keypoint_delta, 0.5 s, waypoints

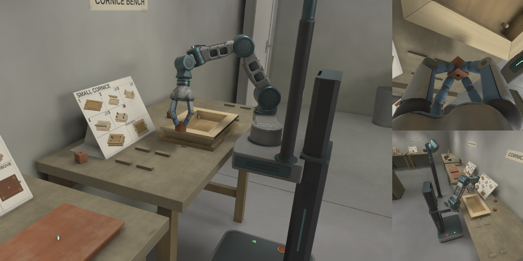R -41 512 1497, -1 94 -33, 70 -23 -67, 32, tips 0 -24 157, 25 0 157, 0 27 157, -26 0 157. Base. Camera 642, 2 34 94, 100 -5 0

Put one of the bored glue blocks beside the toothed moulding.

R586505571535496484528502526t500507497i486502494m502483493r514502494 B500500501
